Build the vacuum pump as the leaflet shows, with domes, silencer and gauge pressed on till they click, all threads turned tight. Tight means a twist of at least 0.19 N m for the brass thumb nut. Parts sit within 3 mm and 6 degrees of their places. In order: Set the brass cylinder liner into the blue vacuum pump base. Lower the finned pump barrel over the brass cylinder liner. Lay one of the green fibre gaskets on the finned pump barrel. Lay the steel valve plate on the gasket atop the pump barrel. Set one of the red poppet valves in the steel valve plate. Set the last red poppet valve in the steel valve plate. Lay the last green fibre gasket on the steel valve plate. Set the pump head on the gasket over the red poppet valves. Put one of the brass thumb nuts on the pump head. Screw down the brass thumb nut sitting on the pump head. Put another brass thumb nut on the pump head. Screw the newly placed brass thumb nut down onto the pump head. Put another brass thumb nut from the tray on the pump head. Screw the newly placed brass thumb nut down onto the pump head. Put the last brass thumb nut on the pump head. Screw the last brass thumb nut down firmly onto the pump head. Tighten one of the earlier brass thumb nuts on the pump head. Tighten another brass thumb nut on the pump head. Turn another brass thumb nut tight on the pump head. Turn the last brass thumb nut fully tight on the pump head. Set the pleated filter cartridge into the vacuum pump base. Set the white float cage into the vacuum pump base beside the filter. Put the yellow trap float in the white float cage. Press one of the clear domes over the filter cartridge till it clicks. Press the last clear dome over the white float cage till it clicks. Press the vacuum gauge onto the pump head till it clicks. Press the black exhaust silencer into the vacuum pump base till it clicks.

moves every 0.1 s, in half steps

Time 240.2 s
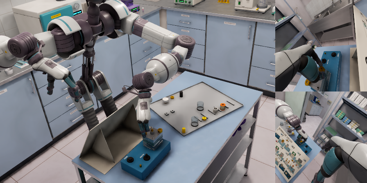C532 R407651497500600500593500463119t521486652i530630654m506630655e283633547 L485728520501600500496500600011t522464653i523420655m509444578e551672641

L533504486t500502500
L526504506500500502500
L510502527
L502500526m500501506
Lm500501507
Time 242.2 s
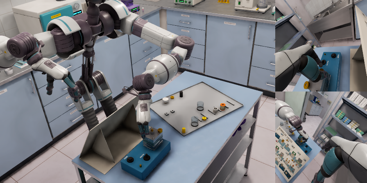C532 R406651497501600500593499463119t521486652i530630654m506630655e283633548 L486728517500600501496499600014t529469655i523422655m509446592e550673640

L530502526t491496499
L498502528t496496499
L473500512t500497500e498498498
L456498503e489498481
L448500504e487504479
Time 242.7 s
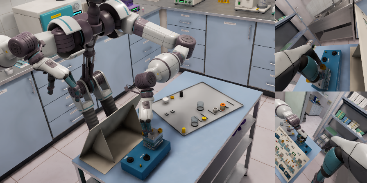C532 R407651497500600500593500463119t521486652i530630654m506630655e283632547 L486728521500600500495500600012t520463653i522415656m509445593e552672643

L456504495i501507499e486508475
L478500468i501508499e480500465
L507498462i500503500
L531500484i500499500
L544502503
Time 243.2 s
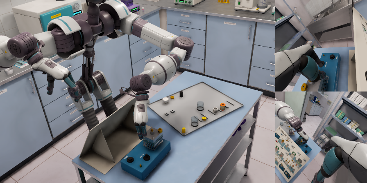C532 R407651497500600500593500463119t521486652i530630654m506630655e283633548 L482728517500600501496499600010t525464654i523422655m509445593e549673638

L552500506
L545502511t493495498
L524502524t494492498
L496502526t498496499
L473500514t501500500e498498498
